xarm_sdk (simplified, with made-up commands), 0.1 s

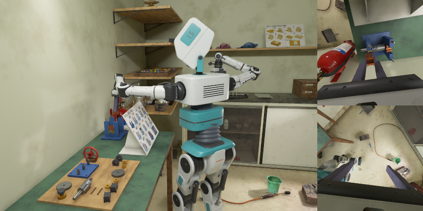R 301 -400 339, 0 0 -100, 0 -100 0, 128. L 615 385 202, 11 14 -98, -75 66 1, 27. Base. Camera -1046 962 659, 84 -49 -24, -51 -86 -2
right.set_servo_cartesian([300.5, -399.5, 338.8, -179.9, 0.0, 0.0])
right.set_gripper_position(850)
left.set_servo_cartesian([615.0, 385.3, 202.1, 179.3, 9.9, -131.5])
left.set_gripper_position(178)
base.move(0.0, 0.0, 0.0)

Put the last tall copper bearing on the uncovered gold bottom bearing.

right.set_servo_cartesian([300.3, -399.7, 338.9, -179.9, 0.0, 0.0])
left.set_servo_cartesian([614.7, 386.0, 199.6, 179.6, 10.0, -131.4])
left.set_gripper_position(6)
base.move(-0.2, 0.0, 0.0)
